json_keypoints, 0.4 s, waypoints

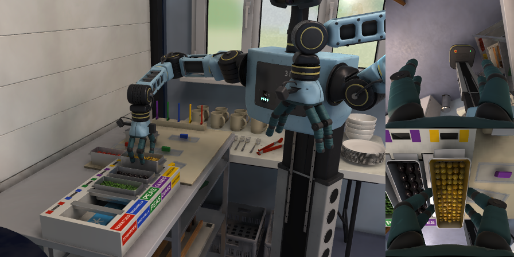R 391 -358 117, -1 0 -100, -86 -50 1, 54, tips 18 -35 130, 19 35 131, -19 35 131, -19 -35 131. L 347 220 338, 0 0 -100, 0 -100 0, 112, tips 19 66 131, 19 -66 131, -19 -66 131, -19 66 131. Base. Camera 1051 656 619, -63 -71 -32, -75 66 1
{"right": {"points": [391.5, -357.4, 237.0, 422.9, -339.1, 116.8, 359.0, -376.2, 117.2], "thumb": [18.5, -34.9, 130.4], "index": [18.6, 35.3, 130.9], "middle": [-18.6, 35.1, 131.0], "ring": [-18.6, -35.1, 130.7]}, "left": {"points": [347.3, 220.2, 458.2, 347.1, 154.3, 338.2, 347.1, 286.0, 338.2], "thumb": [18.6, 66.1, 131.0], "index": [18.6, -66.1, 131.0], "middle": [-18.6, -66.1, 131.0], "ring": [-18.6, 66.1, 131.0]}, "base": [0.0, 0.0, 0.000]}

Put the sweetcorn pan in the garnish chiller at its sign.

{"right": {"points": [391.1, -356.9, 209.5, 416.2, -342.2, 89.4, 365.1, -372.0, 89.7], "thumb": [18.5, -25.7, 129.7], "index": [18.6, 19.3, 128.0], "middle": [-18.6, 19.1, 128.0], "ring": [-18.6, -19.2, 127.8]}, "left": {"points": [347.1, 220.4, 458.2, 346.9, 154.4, 338.3, 346.9, 286.1, 338.1]}, "base": [0.1, 0.0, 0.000]}
